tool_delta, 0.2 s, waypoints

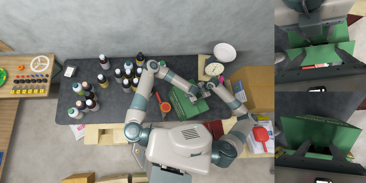R 489 1270 390, -22 97 -8, 35 0 -94, 80. L 430 1241 366, 22 97 8, 35 0 -93, 128. Base. Camera 2279, -2 95 32, 100 2 0

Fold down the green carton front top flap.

R501500503500500500500 L506501535499501501500 B500500500
